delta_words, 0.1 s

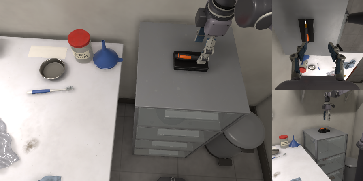R 208 489 398, -1 100 1, -5 1 -100, 70. Camera 1525, 3 89 46, 100 -3 0

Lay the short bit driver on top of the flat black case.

done
